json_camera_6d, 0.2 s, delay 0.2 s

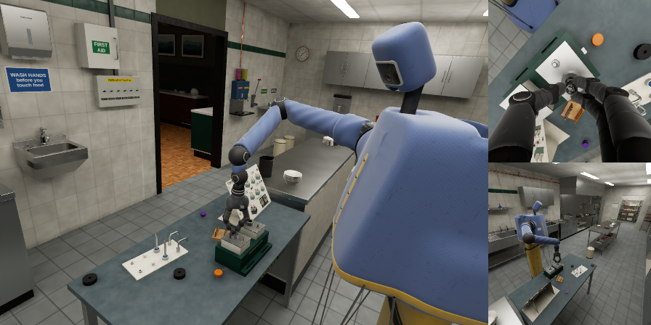R -43 310 1290, -9 94 33, -97 -1 -24, 8, tips 0 -17 176, 15 15 178, -15 13 177. Base. Camera 921, 8 -94 -34
{"arm": {"position": [-0.043, 0.310, 1.290], "rotation": [0.219, 0.344, -0.913, -0.972, -0.005, -0.236], "gripper": 0.008, "thumb": [0.000, -0.017, 0.176], "index": [0.015, 0.015, 0.178], "middle": [-0.015, 0.013, 0.177]}, "base": [0.000, 0.000, 0.000]}

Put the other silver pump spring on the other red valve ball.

{"arm": {"position": [-0.044, 0.322, 1.295], "rotation": [0.220, 0.336, -0.916, -0.972, -0.001, -0.234], "gripper": 0.000, "thumb": [0.000, -0.005, 0.171], "index": [0.015, 0.004, 0.173], "middle": [-0.015, 0.003, 0.174]}, "base": [0.000, 0.000, 0.000]}
